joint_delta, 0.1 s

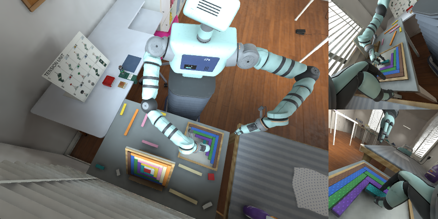R joints 64 16 -56 65 110 -66 -13, 478 103 35, -27 18 -95, 21 97 12, 8, tips 13 24 104, 13 51 105, 5 37 56. L joints 26 87 -26 122 118 -60 -16, 397 279 132, 1 0 -100, -42 91 0, 19, tips 12 -17 105, 13 -61 106, 5 -37 62. Torso joints 243. Base. Camera 667 -115 940, -40 -5 -91, -12 99 0

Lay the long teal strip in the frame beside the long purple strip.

R491500499506487516503496t500502500i500498500m500500500 L500500500500500500500501t500500500i500500500m500500500 B500500500
